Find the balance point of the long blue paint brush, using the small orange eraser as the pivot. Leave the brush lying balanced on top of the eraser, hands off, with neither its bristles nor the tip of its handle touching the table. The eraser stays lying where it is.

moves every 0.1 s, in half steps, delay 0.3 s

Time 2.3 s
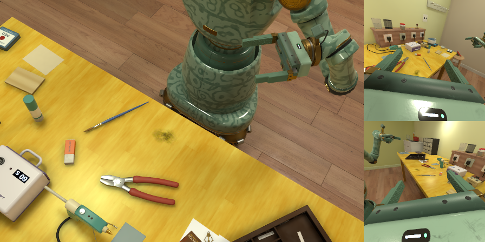C560 R420693488549507413418470451110e439729575 L548679395402507484485511598110e632737428

hold
R500504500 L500504500
R499518499e499512504 L499518499e514508503
R499534499501500499500e497526506 L499534499501500499500e521520501
R497546497e499540504 L498548496e517532502
R499554499e503544503 L500554497e510542510
R500548500e503546500 L500548500e506544506
R501542501e500546497 L500544500e503542503
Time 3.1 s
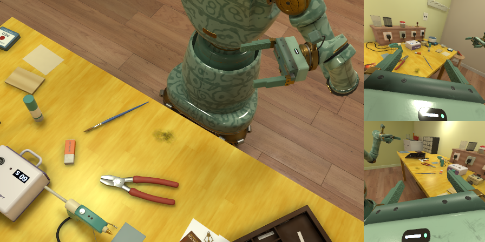C560 R420698487549508413418471451110e438732576 L547684395402507484484510598110e635739428

R501540501e501544496 L500540500e501540499
R501540501e501544496 L500542500e500542500
R501538501e500544494 L496546496503500500500e498542496
R501540501e500546494 L491556489506500497500e496542493
R501536501e500546494 L490558485506500494500e496540490
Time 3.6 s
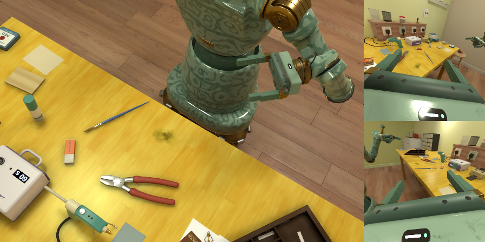C560 R419711487549508413418471451110e439744576 L547697394402507484484511598110e636750430

R503526503499500501500e498542493 L493546487504500496500e497536486
R504512504e497530494 L496524493e497524486
Le500510492
hold
hold
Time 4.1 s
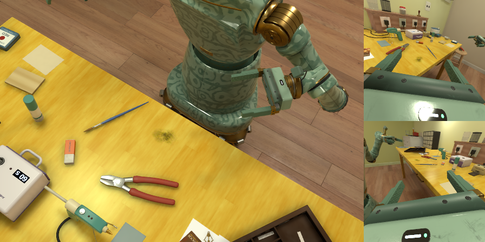C560 R420721487549508413418471451110e439756574 L545711391402511484485507599110e635761428

L500502500
hold
L489502497
L472504492500500500495
L449504487501498499500
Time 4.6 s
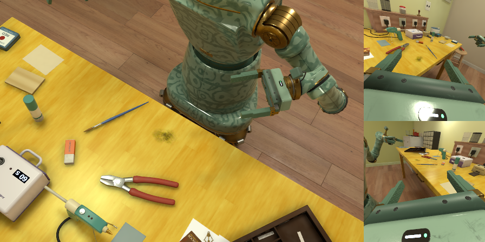C560 R420720488549508413418471451110e439757574 L545711391402511484485507599110e635762426

L427506483503496497491
L412510485503496494500
L402512489504494493487
L401512497504492493500e460440415
L407514502504490493500e427472420
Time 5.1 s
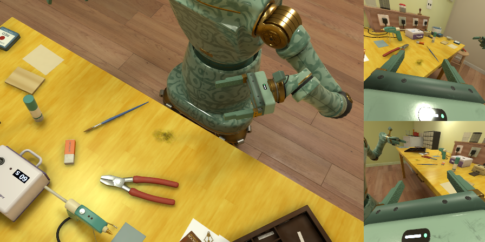C560 R420720488549508413418471451110e439757574 L532712388402513483483506598096e635756419

L405516506505490491485e398500425
L403516512507490490500
R500498503 L400518518507488487484
L402520525508486486500
L412520529507488487488e387468459
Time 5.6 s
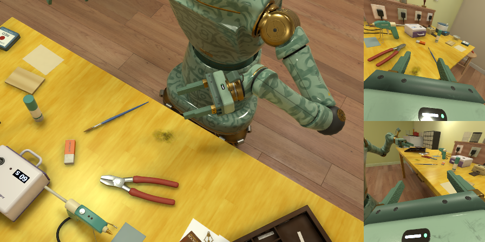C560 R420720487549508413418471451110e439758574 L506717387405522476476503597068e620746398

R500500500 L434518526504492490500e447410457
L455516518504494490500e489358456
L465516514505494491500e494332466
L466518512505494491500e480336483
L459526508507490487496e452352498
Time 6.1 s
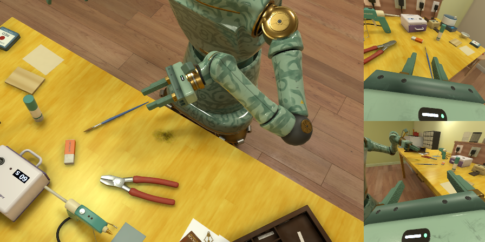C560 R420720488549508413418471451110e439757574 L484723393411534468467501594040e592739384

L442536511509484481500e405396509
L432546513511480477500e386446512
L441548510509482479500e397478515
L460540504508484483500
L477526501507488487500
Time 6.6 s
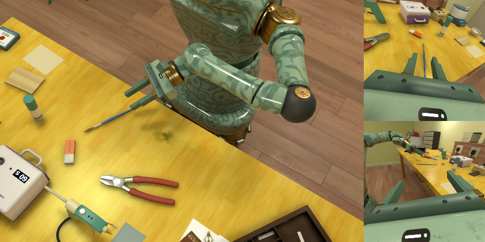C560 R420720488549508413418471451110e439757574 L471730396419545462457499590036e580701381

L490516499504494493500
hold
hold
L500498503500500500500
hold
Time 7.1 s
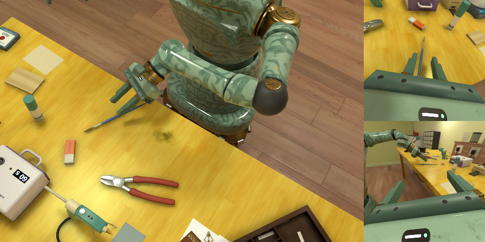C560 R420720488549508413418471451110e439757574 L462738396430557457448500585036e563698384

hold
hold
R501498501
L503498500
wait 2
L500498500
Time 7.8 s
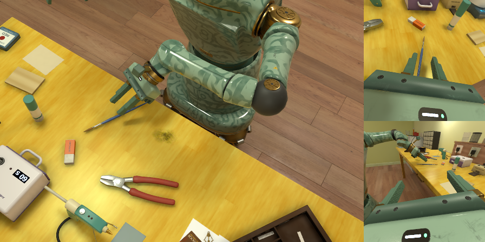C560 R420720488549508413418471451110e439757574 L462738397430557457448500585036e562698384

hold
L500500500
L491512492501498499500
L480528481
L478534482
L487532488499500499500
L494520494
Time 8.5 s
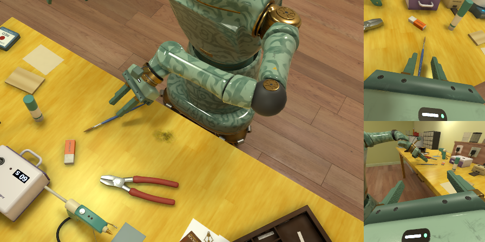C560 R420720488549508413418471451110e439757574 L461740395431558457447500585036e562699384

L499508499500500500500
L501502501
hold
hold
L500498500500500500471
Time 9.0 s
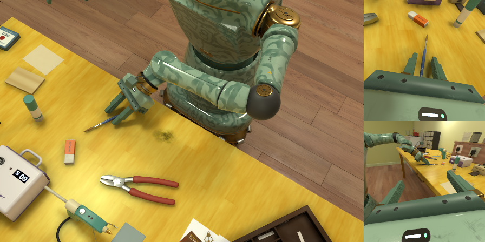C560 R420720488549508413418471451110e439757574 L458746392431558457447500585036e560704384

hold
hold
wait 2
L501500501500500500497
L501500501500500500505
hold
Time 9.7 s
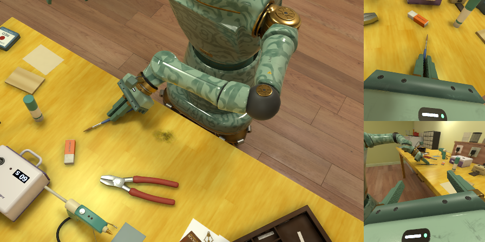C560 R420720488549508413418471451110e439757574 L458746392431558457447500585007e560704384

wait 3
L497482494
L488466486500504500500
L471460472500516500500
L457464459500526500500
L445474447500534500500e501506499
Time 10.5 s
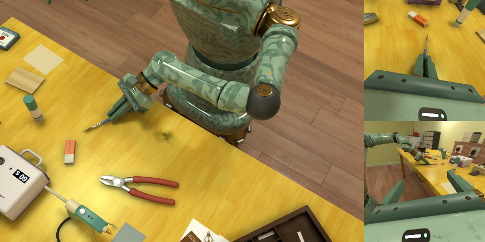C560 R420720488549508413418471451110e439757574 L458745392431558457447500585007e560703384

L439482442500538500500
L436490439500540500500
L438498438500540500500
L442504442500536503500
L449508452500530503500
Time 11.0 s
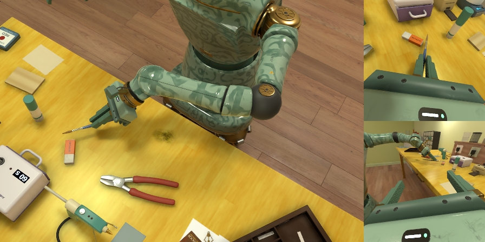C560 R420720488549508413418471451110e439758574 L446737380423559474468500595007e559704384

L464514465500520503500
L477514478499510501500
L488508489499504501500
hold
L500500500
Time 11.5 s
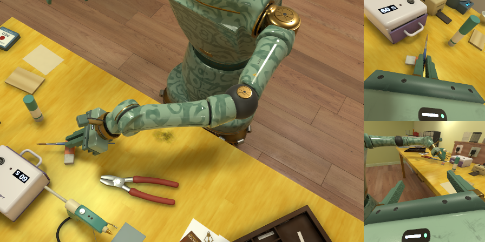C560 R420720488549508413418471451110e439757574 L433739366419558498497499600007e546711389

hold
hold
L503504500
L506510497499500501500
L506510497
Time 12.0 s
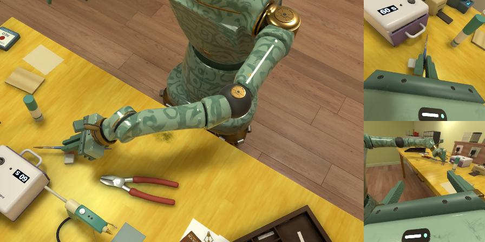C560 R420720488549508413418471451110e439757574 L431740365418558499498500600007e544713390

hold
L500500500
hold
hold
hold
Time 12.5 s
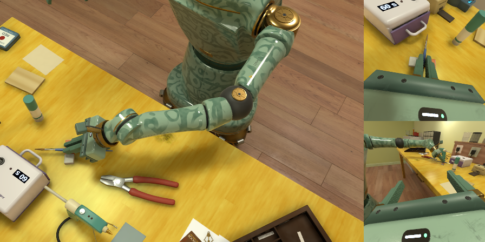C560 R420720488549508413418471451110e439758574 L432742364418557498498500600007e545714390

L501500501500500500525
hold
hold
hold
L503490500
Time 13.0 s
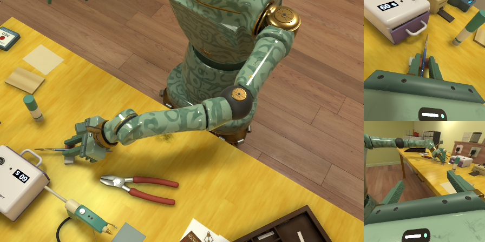C560 R420720488549508413418471451110e439758574 L432742364418557498498500600032e544714390

L506478500
L516460501500500500518
L527442501
L538430501500500500538
L547430500
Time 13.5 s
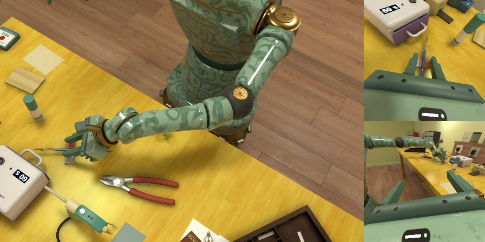C560 R420720488549508413418471451110e439758574 L432740364418557498498500600032e545713389

L545444502500500500500
L537458502
L524474501
L511488500
hold
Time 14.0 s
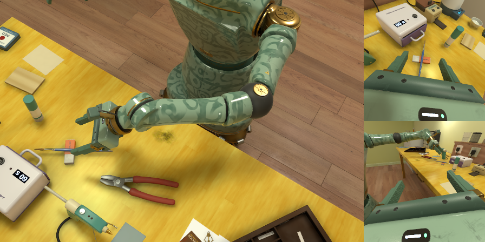C560 R420720488549508413418471451110e439758574 L443723364418557498498500600079e555704385

hold
hold
L501498501
hold
hold
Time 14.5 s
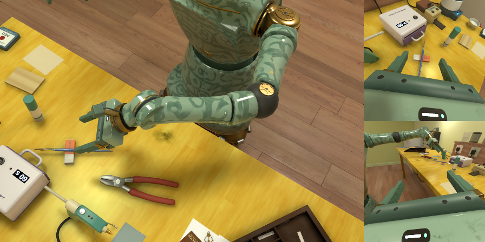C560 R420720488549508413418471451110e439758574 L445721364418557498498500600079e558703384

hold
hold
hold
hold
hold
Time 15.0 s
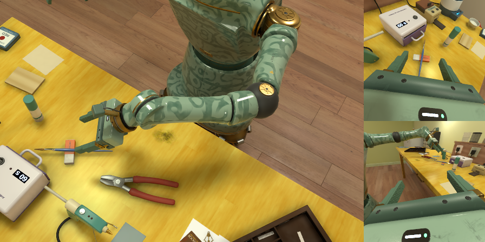C560 R420720488549508413418471451110e439758574 L445721364418557498498500600079e558703384

done
